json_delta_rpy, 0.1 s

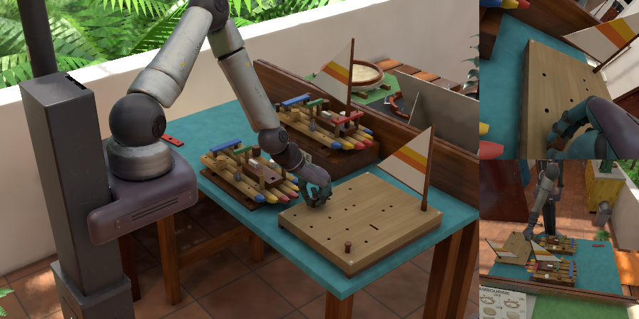R 523 -51 66, 0 0 -100, 86 -51 0, 6, tips 15 36 124, 24 56 125, 6 57 125, -10 40 65, -22 39 59. Base. Camera -421 -1022 986, 51 70 -50, 80 -60 -3

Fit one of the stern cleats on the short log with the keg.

{"arm": {"position": {"x": 0.6, "y": -0.1, "z": 3.0}, "grip": 0.00, "middle": {"middle_x": 0.0, "middle_y": -1.3, "middle_z": -0.3}}}
